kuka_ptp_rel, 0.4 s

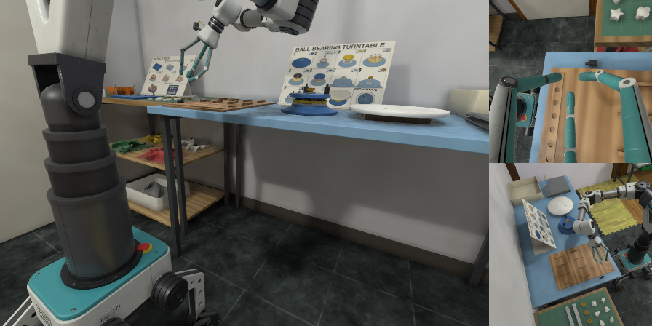R joints 84 27 -75 90 -74 76 -93, 495 126 902, -21 55 -81, 84 -32 -44, 32, tips 0 -23 200, 20 11 200, -19 11 200. Torso joints 248. Base. Camera -246 -604 879, 81 49 -33, 52 -85 2

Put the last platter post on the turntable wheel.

PTP_REL {A1 12.33, A2 -11.90, A3 -11.74, A4 -5.10, A5 -0.53, A6 0.57, A7 -4.14}
GRIP(32.8)
